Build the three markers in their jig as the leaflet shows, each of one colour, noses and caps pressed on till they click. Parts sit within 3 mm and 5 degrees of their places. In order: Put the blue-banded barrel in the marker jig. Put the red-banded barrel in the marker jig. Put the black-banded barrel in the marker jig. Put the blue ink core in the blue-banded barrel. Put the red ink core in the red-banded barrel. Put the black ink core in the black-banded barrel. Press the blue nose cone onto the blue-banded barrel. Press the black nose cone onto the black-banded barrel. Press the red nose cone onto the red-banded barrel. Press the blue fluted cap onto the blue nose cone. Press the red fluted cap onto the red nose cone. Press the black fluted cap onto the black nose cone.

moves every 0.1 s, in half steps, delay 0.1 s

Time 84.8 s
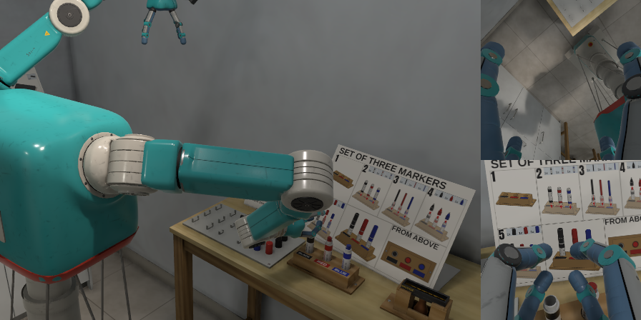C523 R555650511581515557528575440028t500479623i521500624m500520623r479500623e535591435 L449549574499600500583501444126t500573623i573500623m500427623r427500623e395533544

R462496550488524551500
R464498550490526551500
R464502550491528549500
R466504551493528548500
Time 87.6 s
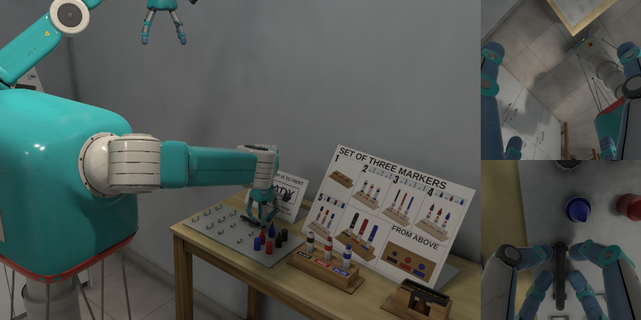C523 R524683557500600500400500491026t500480623i520500623m500520623r480500623e512609488 L449549574499600500583501444126t500573623i573500623m500427623r427500623e395533544

R500508498
hold
hold
hold
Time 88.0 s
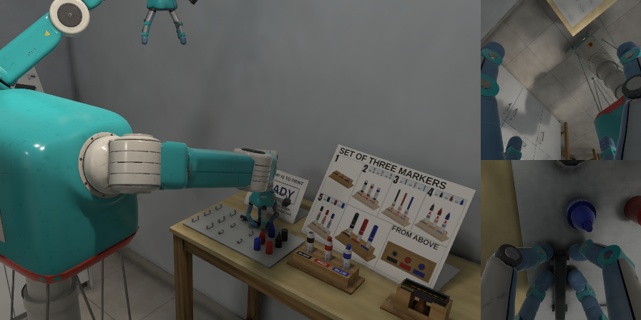C523 R524686557500600500400500491026t500480623i520500623m500520623r480500623e511611489 L449549574499600500583501444126t500573623i573500623m500427623r427500623e395533544

Rt500505500i496500500m500495500r505500500
hold
Rt500505500i496500500m500495500r505500500
Rt500500499i495500500m500495500r501500500
Ri495500500m500499499
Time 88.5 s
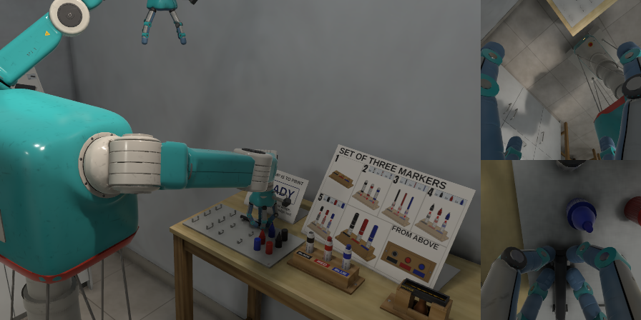C523 R524686557500600500400500491019t500484624i517500623m500516624r483500624e511611489 L449549574499600500583501444126t500573623i573500623m500427623r427500623e395533544

Rt500504498i498500499m500497498r504500498
Rt500508497i494500496m500493496r509500496
R498498500t500507498i496500497m500494498r508500497
R498488498
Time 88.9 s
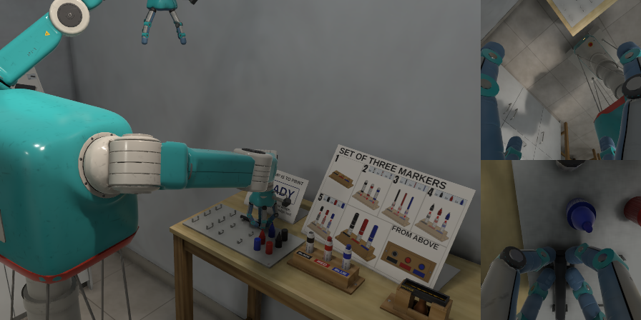C523 R524686557500600500400500491017t500485623i515500623m500515623r484500623e511611489 L449549574499600500583501444126t500573623i573500623m500427623r427500623e395533544

R498468498i496500498m500495498e515478495
R503444493i495500498m500494497
R509424485500500498500
R512418480500492492500
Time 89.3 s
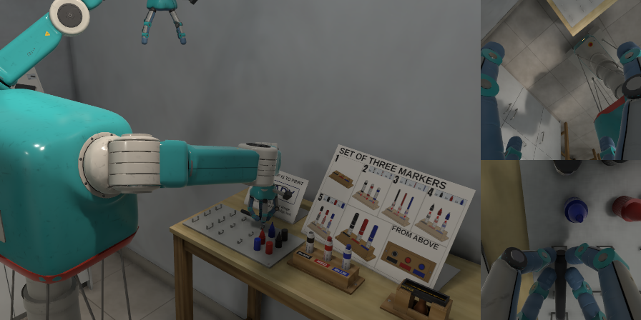C523 R524678556500600500400500491016t500485623i515500622m500514623r485500623e514606487 L449549574499600500583501444126t500573623i573500623m500427623r427500623e395533544

R513418476500476480500
R513426472499464471500
R513434472500460467500
R513444472501458464500
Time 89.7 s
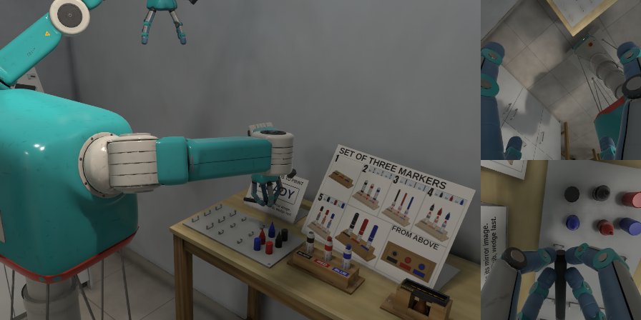C523 R528661551517599502406517472016t500485623i515500622m500514623r485500623e522596480 L449549574499600500583501444126t500573623i573500623m500427623r427500623e395533544

R514450470499460461500
R516454468500462459500e518456467
R516458468502462458500
R516462468502464456500
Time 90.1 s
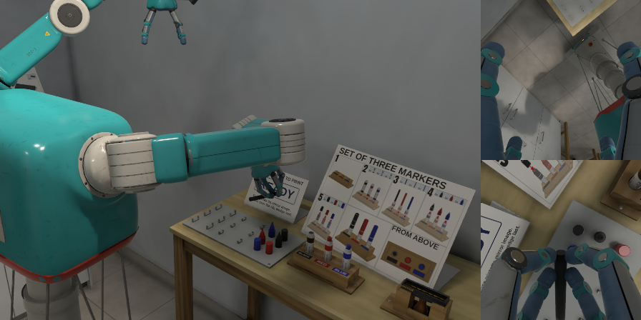C523 R532651545544589512427543446016t500485623i515500622m500514623r485500623e527586472 L449549574499600500583501444126t500573623i573500623m500427623r427500623e395533544

R517466466503466454500
R517470465503466454500
R517474465505468452500
R519476463507470450500
